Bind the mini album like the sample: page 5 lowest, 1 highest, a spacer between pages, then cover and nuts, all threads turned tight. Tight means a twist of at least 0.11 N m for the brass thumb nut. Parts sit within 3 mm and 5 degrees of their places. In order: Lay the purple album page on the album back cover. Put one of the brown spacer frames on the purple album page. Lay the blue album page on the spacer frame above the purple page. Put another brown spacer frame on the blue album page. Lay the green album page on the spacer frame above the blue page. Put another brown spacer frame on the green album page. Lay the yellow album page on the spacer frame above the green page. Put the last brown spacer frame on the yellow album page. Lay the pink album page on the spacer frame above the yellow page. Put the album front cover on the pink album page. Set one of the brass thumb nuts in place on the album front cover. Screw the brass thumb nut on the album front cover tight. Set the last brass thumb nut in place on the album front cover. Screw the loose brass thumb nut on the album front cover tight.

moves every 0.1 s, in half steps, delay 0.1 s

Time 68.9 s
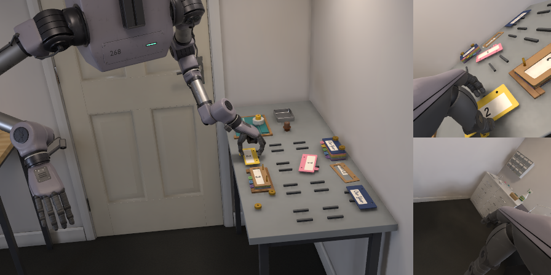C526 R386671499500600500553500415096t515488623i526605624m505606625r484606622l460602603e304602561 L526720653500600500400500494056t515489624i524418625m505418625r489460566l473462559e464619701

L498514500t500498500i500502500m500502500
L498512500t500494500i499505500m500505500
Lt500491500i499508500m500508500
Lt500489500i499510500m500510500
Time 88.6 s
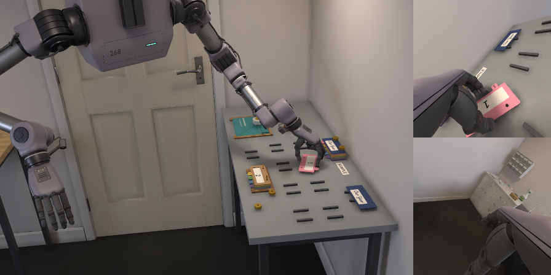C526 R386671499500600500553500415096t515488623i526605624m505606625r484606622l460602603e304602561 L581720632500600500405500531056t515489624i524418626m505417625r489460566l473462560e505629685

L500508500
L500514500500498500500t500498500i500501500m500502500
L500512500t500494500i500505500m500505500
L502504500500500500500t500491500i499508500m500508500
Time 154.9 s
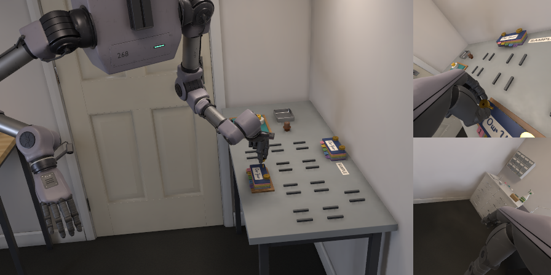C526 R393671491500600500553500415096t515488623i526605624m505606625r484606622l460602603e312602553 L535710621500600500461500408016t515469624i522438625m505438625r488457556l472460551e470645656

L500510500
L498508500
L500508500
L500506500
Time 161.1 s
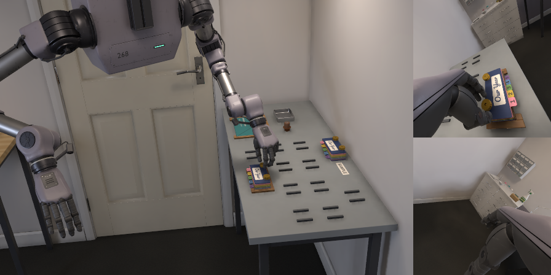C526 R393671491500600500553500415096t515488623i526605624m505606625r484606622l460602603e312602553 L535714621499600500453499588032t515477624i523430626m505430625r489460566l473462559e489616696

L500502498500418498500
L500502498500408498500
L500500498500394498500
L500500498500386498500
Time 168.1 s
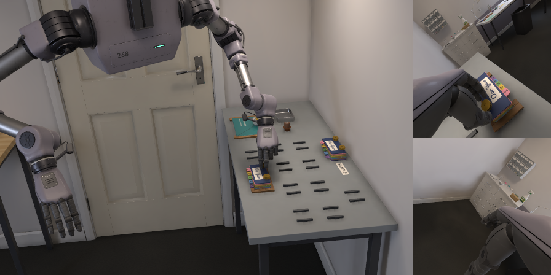C526 R393671491500600500553500415096t515488623i526605624m505606625r484606622l460602603e312602553 L535714621499600501501499600032t515477624i523430626m505430625r489460566l473463559e511609695

L498500500500422498500
L498500500500422498500
L498500498500422498500
L498500498500422498500
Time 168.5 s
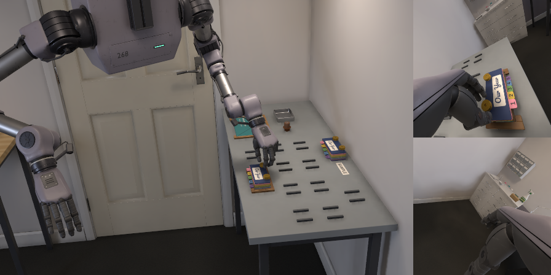C526 R393671491500600500553500415096t515488623i526605624m505606625r484606622l460602603e312602553 L535714621499600500449499586032t515477624i523430626m505430625r489460566l473463559e490616696

L498502498500420498500
L500502498500406498500
L502500498500392498500
L502500498500386498500
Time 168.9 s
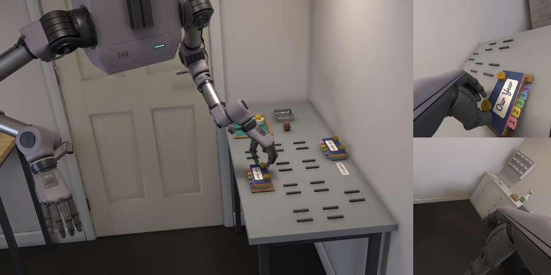C526 R393671491500600500553500415096t515488623i526605624m505606625r484606622l460602603e312602553 L535714621499600500409499541032t515477624i523430626m505430625r489460566l473463559e474623690

L502500498500384500500
L500500498500384500500
L500500498502384500500
L498500500502384502500
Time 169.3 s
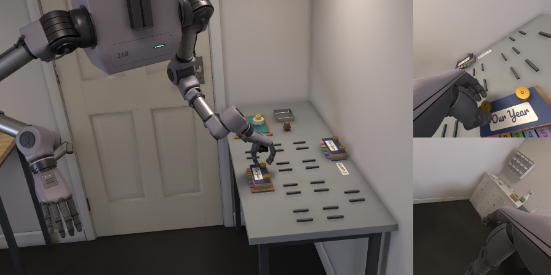C526 R393671491500600500553500415096t515488623i526605624m505606625r484606622l460602603e312602553 L535714621500600499407500462032t515477624i523430626m505430625r489460566l473463559e462635673

L500502498502388502500
L500504500502412502500
L500508500502442502500t500499500i500503500m500501500
L498508500502472502500t500495500i499506500m500505500
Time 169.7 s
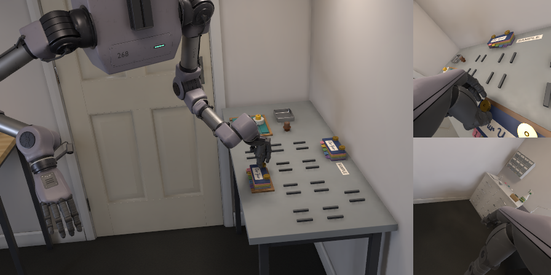C526 R393671491500600500553500415096t515488623i526605624m505606625r484606622l460602603e312602553 L535714621501600499453500412032t515477624i523430626m505430625r489460566l473463559e468645657

L500506500t500492500i499506500m500508500
Lt500490500i499506499m500510500
L500502502500502500500t500496500i499506499m500505500
L500502500500516500500t500496499i500504499m500501499
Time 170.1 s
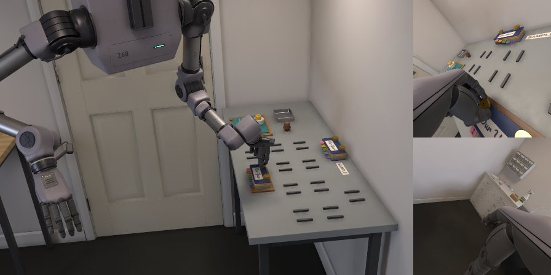C526 R393671491500600500553500415096t515488623i526605624m505606625r484606622l460602603e312602553 L535715621500600500460500408019t515471625i522437625m505437626r489460566l473463559e470646655

L498502500500536500500t502485495i499507498m500506497r500500498l500500498
L498502500500566502500t503475490i499512496m500510495r500500497
L500502500500592500500t503473489i499513495m500512494r500500497l500500497
L500502502500608500500t502473489i499515495m500514494r500500497
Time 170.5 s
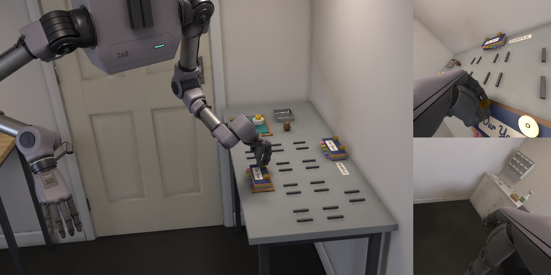C526 R393671491500600500553500415096t515488623i526605624m505606625r484606622l460602603e312602553 L535715621500600500433500426016t516469624i522438625m505438625r489460563l473463558e466644658

L500500502498610500500t502474490r500500497l500500498
L500500502498610500500m500513495r500500497l500500498
L500500502498608500500r500499497l500500498
L500500502498610500500
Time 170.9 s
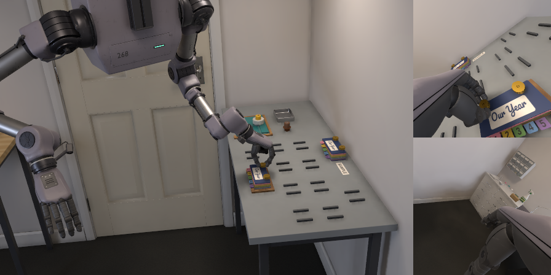C526 R393671491500600500553500415096t515488623i526605624m505606625r484606622l460602603e312602553 L535715621500600501400500492016t515469624i522439625m505439625r489460560l473463555e463634674

L500500502498610500500t503472489i499513495r500499498l500499498
L500500502498602500500
L500500500498590500500r500499498l500499498
L502500500498584500500
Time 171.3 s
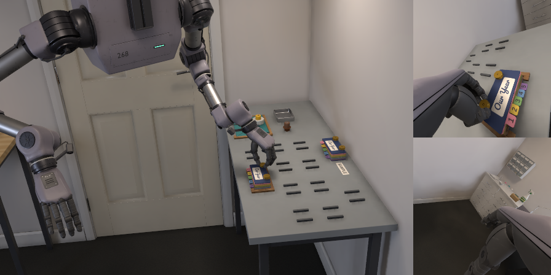C526 R393671491500600500553500415096t515488623i526605624m505606625r484606622l460602603e312602553 L535715621500600500421500561016t515469624i522439625m505438625r488459557l473462553e474623689

L502500502500578500500
L502500502500574500500r500499499l500499499
L502502500500572500500
L502502500500576500500
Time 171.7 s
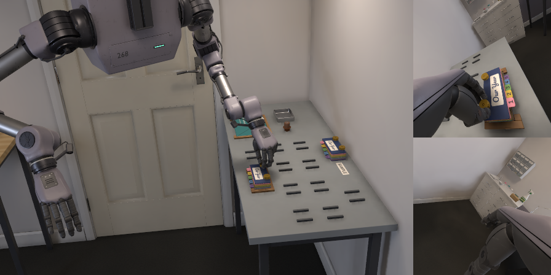C526 R393671491500600500553500415096t515488623i526605624m505606625r484606622l460602603e312602553 L535715621500600500464500593016t515469624i522439625m505438625r488457556l472461551e489617695

L500502500500578502500
L500502500500584502500
L502500500500590502500
L500500498500598502500
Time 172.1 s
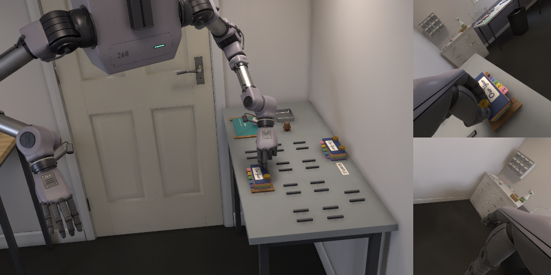C526 R393671491500600500553500415096t515488623i526605624m505606625r484606622l460602603e312602553 L535716621501600500519500598016t515469624i522439625m505438625r488457555l472460551e511610695

L502500498500604502500
L500500496500610502500
L500500496500610502500
L500500496500610502500
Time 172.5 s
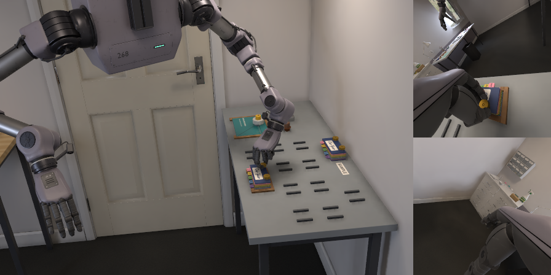C526 R393671491500600500553500415096t515488623i526605624m505606625r484606622l460602603e312602553 L535715621501600500579500561016t515469624i522439625m505438625r488457555l472460551e521614686

L500500498502612502500
L500500498502588502500t501484495i499507498m500507497
L500500498502552500500t500499500i500501500m500501500
L500500500502520500500t500501500i500499500m500499500
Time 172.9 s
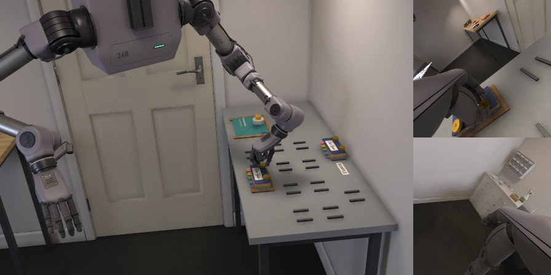C526 R393671491500600500553500415096t515488623i526605624m505606625r484606622l460602603e312602553 L535715621500600499600500498016t515470624i522438625m505438625r488457555l472460551e516630674

hold
Li500499500m500499500
Lt500500499m500499500
Lt500504500i500496500m500495500
Lt500506500i501493500m500493500r500502504l500501504
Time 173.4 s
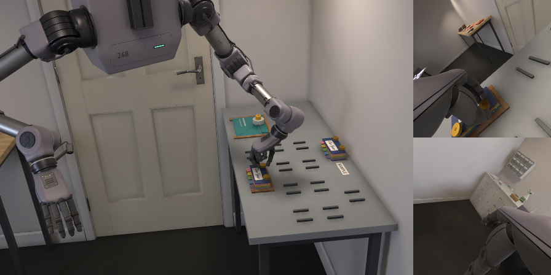C526 R393671491500600500553500415096t515488623i526605624m505606625r484606622l460602603e312602553 L535715621500600500600500494021t515472624i522436625m505436625r488457555l472460551e515632672

Li501494500m500495500r500501505l501502505
L500498500500494500500t500502500i500497500r500500506l500502506
L500492500500478500500r500501506l500501505
L500490500500454500500
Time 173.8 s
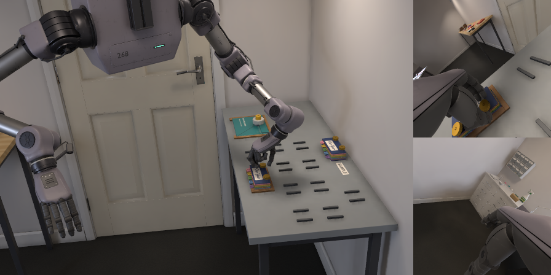C526 R393671491500600500553500415096t515488623i526605624m505606625r484606622l460602603e312602553 L535715621500600500600500497032t515477624i523430625m505430625r488458561l473463557e515632672

L500492500500422500500r500501503
L500498500500398500500
L500498502498384500500r500500501
L500500502498386500500
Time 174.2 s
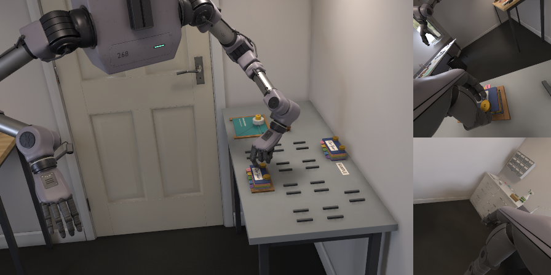C526 R393671491500600500553500415096t515488623i526605624m505606625r484606622l460602603e312602553 L535714621500600501586499551032t515477624i523430625m505430625r489460565l473463559e521619682

L500500502498386500500
L500500500498392500500
L500500500498404498500
L498500500498412498500
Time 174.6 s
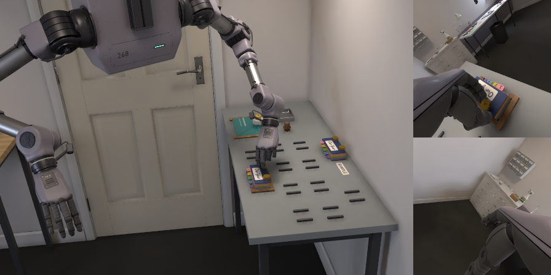C526 R393671491500600500553500415096t515488623i526605624m505606625r484606622l460602603e312602553 L535714621499600501526499597032t515477624i523430625m505430625r489460566l473463559e519608692

L498500498498418498500
L500500498500420498500
L498500498500422498500
L498500498500424498500
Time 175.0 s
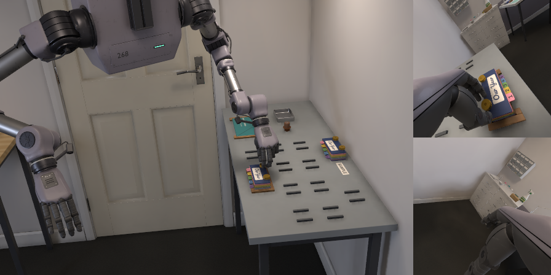C526 R393671491500600500553500415096t515488623i526605624m505606625r484606622l460602603e312602553 L535714621499600501470499595032t515477624i523430625m505430625r489460566l473463559e498613697

L498500498500422498500
L500502500500422498500
L500502500500416498500
L500500498500402498500
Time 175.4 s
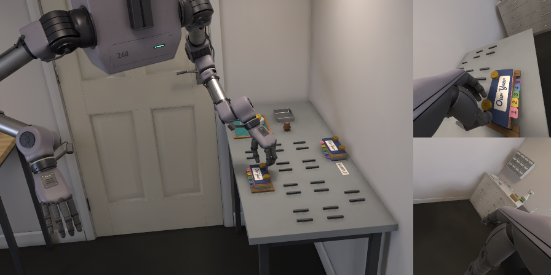C526 R393671491500600500553500415096t515488623i526605624m505606625r484606622l460602603e312602553 L535714621499600501425499566032t515477624i523430625m505430625r489460566l473463559e480620693

L500500496500390498500
L500500498500386498500
L502500500500384500500
L500500500500384500500
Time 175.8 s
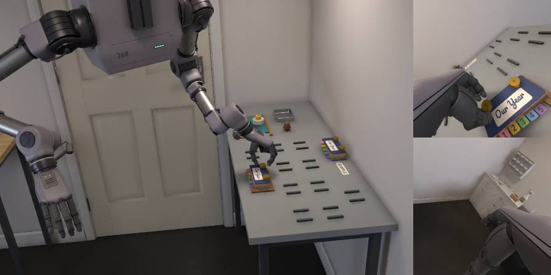C526 R393671491500600500553500415096t515488623i526605624m505606625r484606622l460602603e312602553 L535714621500600499400500496032t515477624i523430625m505430625r489460566l473463559e465630681

L500500498502384500500
L500500498502386502500
L500502498502396502500
L500506500502420502500
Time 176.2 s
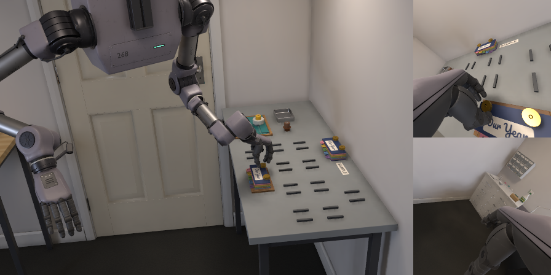C526 R393671491500600500553500415096t515488623i526605624m505606625r484606622l460602603e312602553 L535714621501600499434500424032t515477624i523430625m505430625r489460566l473463559e464641662

L498508500502452502500t500498500i500503500m500503500
L498508500502478502500t500494500i499507500m500507500
Lt500491500i499509500m500509500
L500502500500500502500t500490500i499506500m500505500
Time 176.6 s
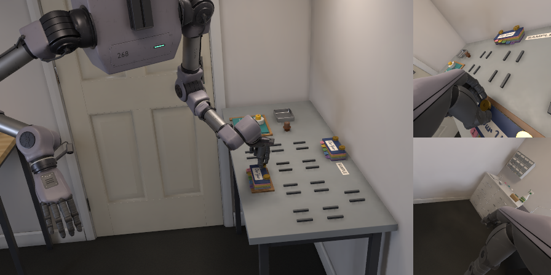C526 R393671491500600500553500415096t515488623i526605624m505606625r484606622l460602603e312602553 L535715621501600500460500408024t515473624i522435626m505435626r489460566l473463559e470646655

L500502502500506502500t500502500m500505500
L500502502500522500500t501493498i500505498m500503498
L500504500500544500500t502481493i499510496m500508496r500500497l500500498
L500502500500574500500t502476492i499511496m500507496
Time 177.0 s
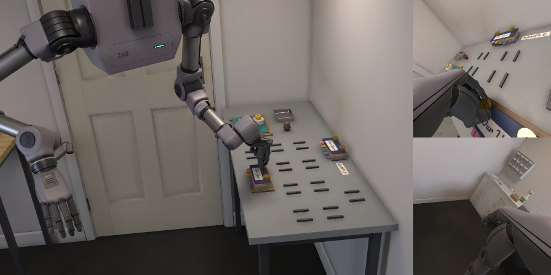C526 R393671491500600500553500415096t515488623i526605624m505606625r484606622l460602603e312602553 L535715621500600500451500413018t516472624i522438625m505440625r489460566l473463559e469645656

L500500500500598500500r500500497l500500497
L500500502500608500500t502477491i499513495m500508496r500500497
L500500500498610500500t503474490i499515495m500510496l500500498
L500500500498608500500r500500497l500500498
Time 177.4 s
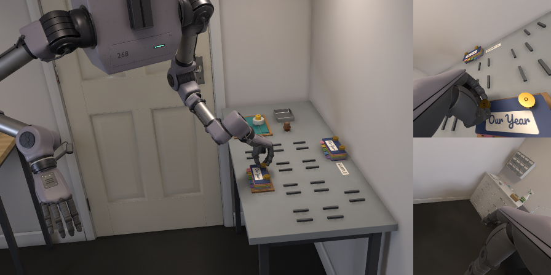C526 R393671491500600500553500415096t515488623i526605624m505606625r484606622l460602603e312602553 L535716621500600501408500462016t515469624i522438625m505440624r489460561l473463556e462639667

L500500500498610500500r500499497l500500498
L498500500498608500500l500499498
L498500500498604500500
L500500500498596500500m500510495r500499498l500499498
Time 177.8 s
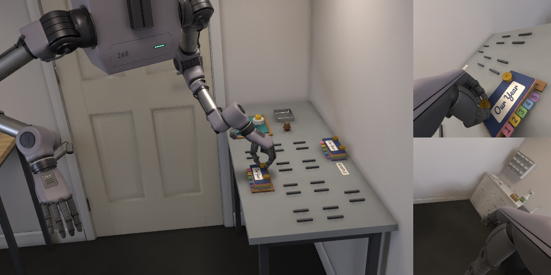C526 R393671491500600500553500415096t515488623i526605624m505606625r484606622l460602603e312602553 L535716621500600501407500536016t515469624i522437625m505440625r488459558l473462553e468628684

L500500500498588502500
L500500500498580502500
L500500502498574500500r500499499l500499499
L500500502500572500500
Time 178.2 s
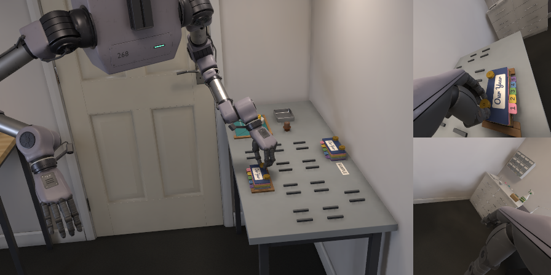C526 R393671491500600500553500415096t515488623i526605624m505606625r484606622l460602603e312602553 L535716621500600500444500583016t515469624i522438625m505440624r488458556l473461552e482620693

L500500502502574500500t503478492i499514495m500508496l500499499
L500500500502578500500t503476491i499515495m500509496
L500502500500580502500t503475490i499516494l500499500
L500500500500586502500
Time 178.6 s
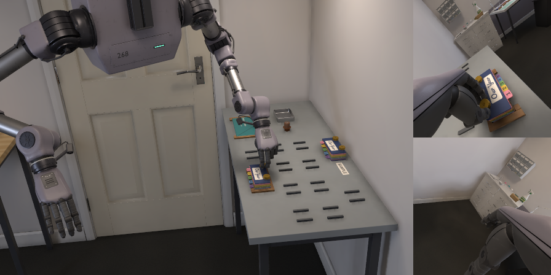C526 R393671491500600500553500415096t515488623i526605624m505606625r484606622l460602603e312602553 L535716621501600500494500600016t515469624i522437625m505440624r488457556l472460551e501613696

L498500500502594502500
L498500500502600502500
L498500500500606502500
L500500500500610502500
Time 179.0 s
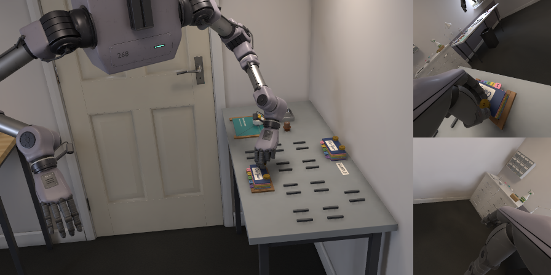C526 R393671491500600500553500415096t515488623i526605624m505606625r484606622l460602603e312602553 L535716621501600500556499583016t515469624i522438625m505440624r488457556l472460551e519610690

L500500500502608502500
L500500500502610502500
L500500500502608500500t504477491i499514495m500508496
L500500500502580500500t502489497i499506498m500504498
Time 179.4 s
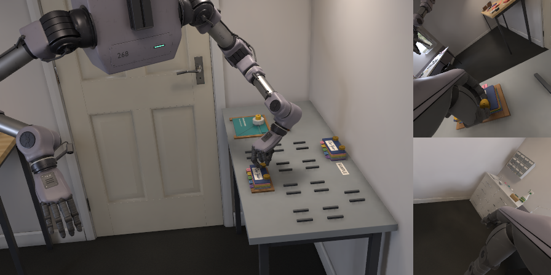C526 R393671491500600500553500415096t515488623i526605624m505606625r484606622l460602603e312602553 L535716621500600499598500521016t515469624i522438625m505440624r488457556l472460551e519623679

L500500500504540500500t499500500i500500501m500500501
Lt499500500i500499500m500499500
Lt499500500m500499500
Lt500500499i500500499m500499499
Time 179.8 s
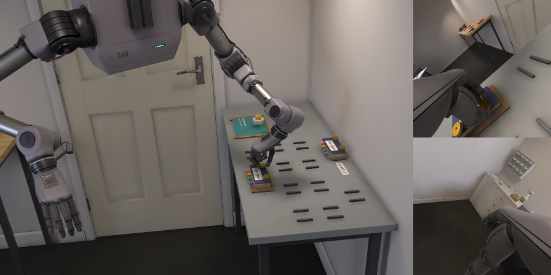C526 R393671491500600500553500415096t515488623i526605624m505606625r484606622l460602603e312602553 L535716621500600500600500494019t515471624i522436626m505439625r488457556l472460551e515632672

Lt500501500i500499500m500498500
Lt500505500i501494500m500493500r500501502l500501501
Lt500507500m500491500r500501505l500501504
Lt500504500m500494500r500501505l500501504
L500496500500490500500i500499500r500501505l500501505
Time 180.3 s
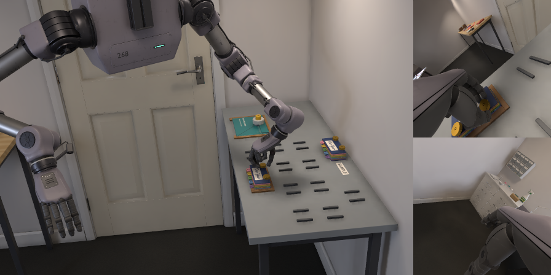C526 R393671491500600500553500415096t515488623i526605624m505606625r484606622l460602603e312602553 L535716621500600500600500494029t515476624i522431625m505432625r488458558l472460552e515632672

L500490500500474500500t500499501r500501505l500501504
L500490502500446500500r500501504l500501504
L500494500500414500500r500501503l500501502
L500498502500392500500
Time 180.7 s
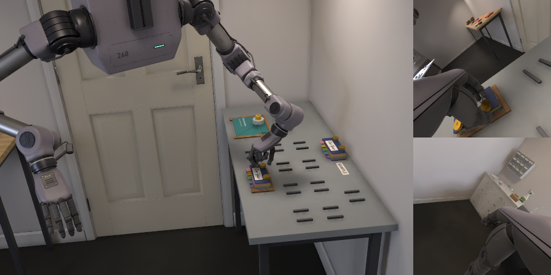C526 R393671491500600500553500415096t515488623i526605624m505606625r484606622l460602603e312602553 L535714621500600500599500513032t515477625i523430625m505430625r489459564l473462558e518627676

L500500502498386500500
L500500500498386500500
L500500500498386500500
L500500500498392500500
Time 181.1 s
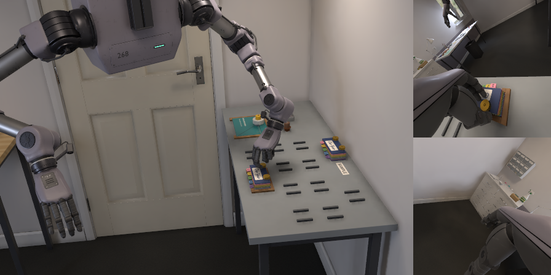C526 R393671491500600500553500415096t515488623i526605624m505606625r484606622l460602603e312602553 L535714621500600501563499578032t515476625i523430625m505430625r489460566l473462559e522611688

L498500500498406498500
L498500498498416498500
L500500498498418498500
L500500500500420498500
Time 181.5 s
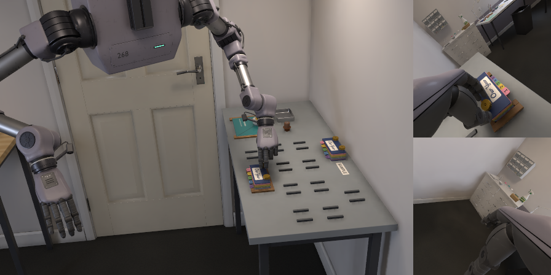C526 R393671491500600500553500415096t515488623i526605624m505606625r484606622l460602603e312602553 L535714621499600501500499600032t515476625i523430625m505430625r489460566l473462559e508610696

L498500500500422498500
L498500498500422498500
L498500498500424498500
L500500498500422498500
